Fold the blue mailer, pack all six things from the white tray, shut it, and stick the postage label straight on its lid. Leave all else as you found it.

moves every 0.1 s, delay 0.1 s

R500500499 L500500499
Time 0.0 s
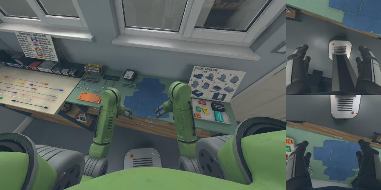C556 R543649315500600500400500494126t518426647i518574647m482574647r482426647e550614244 L463662316500600500600500506126t518574647i518426647m482426647r482574647e451622244

R500497499 L500497499
R500490499e500490500 L500490499e500490500
R500481499e500482500 L500481500e500482500
R500475499e500476500 L500475500e500477501
R500475499e500476500 L500475499e500477500
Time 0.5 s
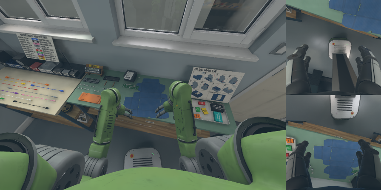C556 R542648315500600500400500494126t518426647i518574647m482574647r482426647e550614243 L463661316500600500600500506126t518574647i518426647m482426647r482574647e451622244

R500478499e500478500 L500478499e500478499
R500486500e500485500 L500486499e500484499
R500494500 L500494499
hold
hold
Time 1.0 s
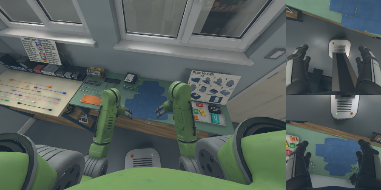C556 R543649315500600500400500494126t518426647i518574647m482574647r482426647e550614244 L463662316500600500600500506126t518574647i518426647m482426647r482574647e451622244

hold
hold
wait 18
R506496505503498497500t500504500i500496500m500496500r500504500 L490502502501499504500t500495500i500505500m500505500r500495500
R514491513506495493500t500510500i500490500m500490500r500510500 L478504505502497510500t500490500i500510500m500510500r500490500e500496500
R529483525510490486500t500512500i500489500m500489500r500511500e498506513 L462506508502496517500t500488500i500512500m500512500r500488500e500494500
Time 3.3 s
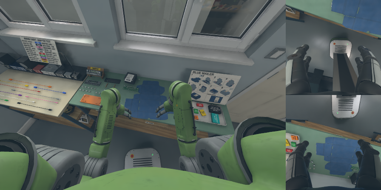C556 R544648317503600502400503493126t518429647i518571647m482571647r482429647e550614244 L460662317496600501600504507126t518571647i518429647m482429647r482571647e451622244

R542476534512486479500t500510500i500489500m500489500r500511500 L449505510503495524500t500490500i500511500m500511500r500489500e500498502
R551474537512482472500t500507500i500489500m500489500r500511500 L438501510503495529500t500493500i500511500m500511500r500489500
R555472537512480468500t500505500i500489500m500489500r500511500 L432494510503495533500t500495500i500511500m500511500r500489500
R554466537511480465500t500505500i500490500m500490500r500510500 L431486509503496536500t500495500i500511500m500511500r500489500
R550458537511481463500t500506500i500496500m500496500r500504500 L433478508503497538500t500494499i500511498m500511498r500489498
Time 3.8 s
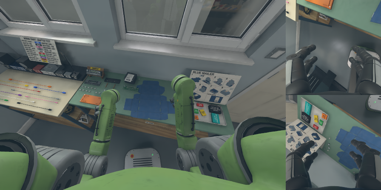C556 R569635335539588527417546470093t518443647i518553647m482553647r482447647e549617251 L429662322452588503587547516093t518556647i518448647m482448647r482552647e451621245

R543450535510482462500t500507500i500497500m500497500r500503500 L437468508502499539500t500493500i500504500m500504500r500496500
R536444533509483461500t500500501i500494500m500494500r500506500 L442460509501501540500t500492500i500504499m500504499r500496499
R526437530509484461500t500511500i500476498m500476498r500524498 L451453511499503541500t500496500i500503500m500503500r500497500
R518432527509485461500t500502500i500500499m500500499r500500499 L460447513498505541500t500495500i500516498m500516498r500484498
R509429522509486461500t500502499i500506500m500506500r500494500 L471443517497507541500t500501500i500501500m500501500r500499500
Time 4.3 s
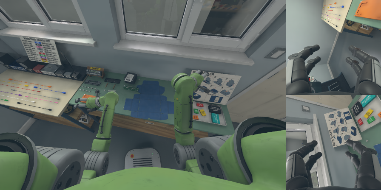C556 R589606353572544554474589462067t518453648i518537646m482537646r482463647e549623256 L399641328408538505538591517074t518547647i518457646m482457646r482543646e451623248

R502428517508487460500 L482442521495509541500t500497500i500499500m500499500r500501500
R493427512508489460500 L494443526493511540500t500488499i500511498m500511498r500489498
R486427507508490460500 L504445531492513538500t500498500i500497500m500497500r500503500
R477428502508492459500 L514450538490515537500t500501499
R471431498508493458500 L522455543488517536500
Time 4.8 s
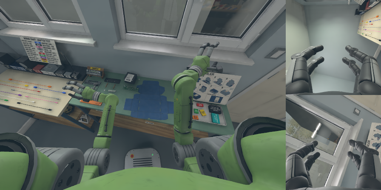C556 R587568361570486571544586474079t518452647i518547647m482547647r482453647e549625257 L394611342406473522474596506061t518540646i518464645m482464645r482536645e451626251

R463436493507494457500 L529464549485520533500
R457441489507495457500 L534473553483521530500
R450450485507497456500 L535483553482522525500
R446459484507498456500 L533491550482523519500
R443470483506499456500 L529497544482524512500
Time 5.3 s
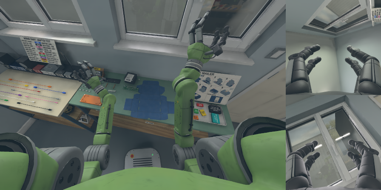C556 R565537357535438571593535485079t518452647i518547647m482547647r482453647e549626255 L410596370443444560431572500069t518543646i518458646m482458646r482542646e450627255

R441480483506499456500 L527499538483524506500
R441494485505500456500 L528498530485524501500
R443504488504501458500 L529497523487524498500
R456510493502501467500 L524497513490519497500
R470511496501500476500 L518498506493514497500
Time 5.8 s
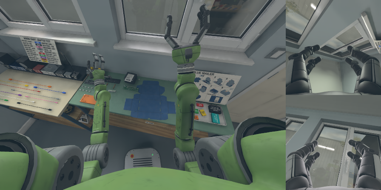C556 R534531350484426566592464483079t518452647i518547647m482547647r482453647e549628252 L426595387477460589429569512069t518543646i518458646m482458646r482542646e450625255

R479512498501499482500 L516497502495511497500
R481512498501500484500 L515497501496510497500
R481512498500500484500 L515496501496510497500
R484510498500500487500 L514496501497509498500
R492505498500500493500 L509496500498506500500
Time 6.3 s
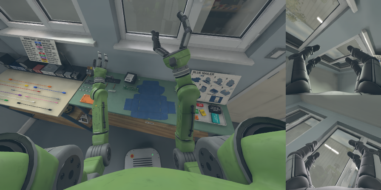C556 R523538350463435566577438482079t518452647i518547647m482547647r482453647e549630251 L433595389492469595436574519069t518543646i518458646m482458646r482542646e449636256

hold
hold
hold
hold
hold
R500499498 L500499498
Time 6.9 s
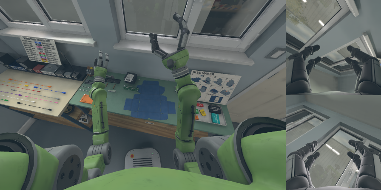C556 R521539350460436566574435482079t518452647i518547647m482547647r482453647e549630251 L435594389495470595436574520069t518543646i518458646m482458646r482542646e449638258

hold
hold
L501499498
R500499498
R498501499500500498500 L503499499500501499500
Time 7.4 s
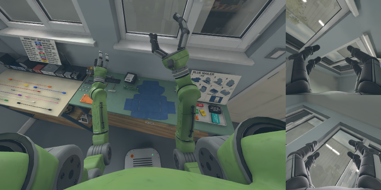C556 R521539350460436566574436482079t518452647i518547647m482547647r482453647e549630251 L435594389495470595436574520069t518543646i518458646m482458646r482542646e449638257

R485520500500500485500 L519498496496510498500
R469542502499501469500 L539497491492522496500
R465560503498501461500 L554498483489529497500
R469568504496500460500e500499492 L559503475488531499500
R477573504495498461500e500497493 L558513468486530503500e500500492
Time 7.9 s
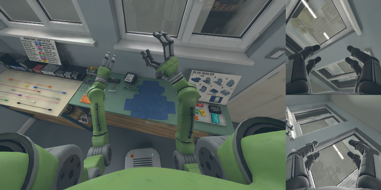C556 R509558351439459568542411483079t518452647i518547647m482547647r482453647e550631249 L452594384522481596446580528069t518543646i518458646m482458646r482542646e449639256

R484575504494497463500e500497495 L555523465484529506500e500501493
R492578503493496465500e500501497 L547537463482527509500e501501492
R497577501492496467500 L539546462481524512500e501499492
R502577498491495469500 L527554463480520514500
R506576494491494470500 L518559464479516516500
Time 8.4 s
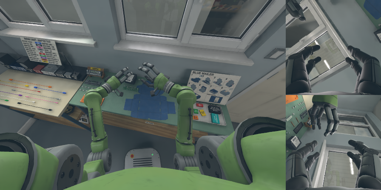C556 R503599353425510566482402495079t518452647i518547647m482547647r482453647e549632246 L477613366561514578448581527069t518543646i518458646m482458646r482542646e450640251

R511576490490493471500 L509562464479513517500
R514574486489492472500 L502564464479511517500
R518572482488492473500 L495564464478510517500
R522570479488491474500 L489562464478508518500
R525568476487489474500 L483561463478506519500
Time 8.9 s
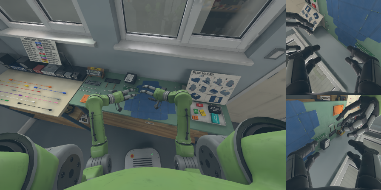C556 R510639346434556550438422505079t518452647i518547647m482547647r482453647e549632244 L479646348564556552429570511069t518543646i518458646m482458646r482542646e451640245

R528566473486488475500 L479559461479506520500
R531563469485488475500 L475556458479505520500
R534559465485487476500 L472551457479505520500
R535552464485486478500 L469545457479504520500
R534545465485486480500 L469539459481504519500
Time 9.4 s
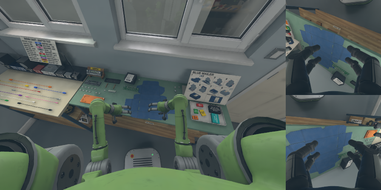C556 R527673330458589519410456503079t518452647i518547647m482547647r482453647e549632243 L466675327543588521410544498070t518543646i518458646m482458646r482542646e451639240

R528533471488489484500 L474528467485503515500
R520521479492492489500 L482518477489502511500
R510510489495496494500 L490509487494501507500
hold
R500500499
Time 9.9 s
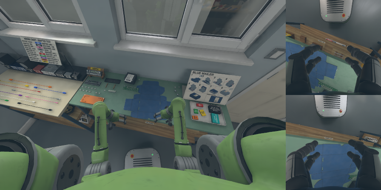C556 R538686319475597499403475495079t518452647i518547647m482547647r482453647e549633243 L456686314524597502403525495070t518543646i518458646m482458646r482542646e452638238

hold
hold
Re500505501 Le500499500
Re500510501 Le500498500
L500500499
hold
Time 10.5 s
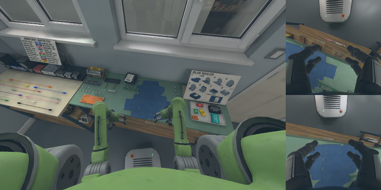C556 R538686319476597499403476495079t518452647i518547647m482547647r482453647e549634243 L455686314524597502403524495070t518543646i518458646m482458646r482542646e452637238

hold
hold
B501500498
B508500487
B519499470
B530497452
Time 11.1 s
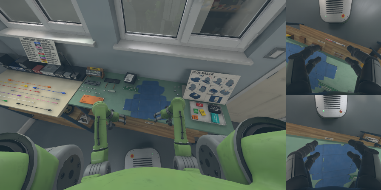C556 R538685319476597499403476495079t518452647i518547647m482547647r482453647e549634244 L456686315524597502403524495070t518543646i518458646m482458646r482542646e452637239

B537496440
B540496436
B538496438
B532497448
B522498463
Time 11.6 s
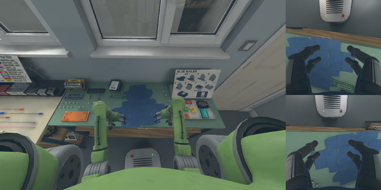C556 R538686318476597498403476495079t518452647i518547647m482547647r482453647e550634241 L456686313524597501403524495070t518543646i518458646m482458646r482542646e452637236

B510499482
hold
hold
hold
hold
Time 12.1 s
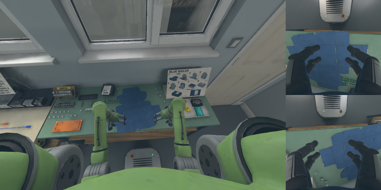C556 R538685318475597499403475495079t518452647i518547647m482547647r482453647e549634243 L455685314524597502403524495070t518543646i518458646m482458646r482542646e452637238

R500501504
hold
hold
hold
hold
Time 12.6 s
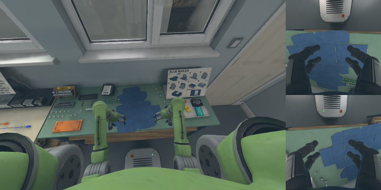C556 R538686318475597498403475495079t518452647i518547647m482547647r482453647e549634242 L455686314524597501403524495070t518543646i518458646m482458646r482542646e452637237

hold
hold
hold
hold
hold
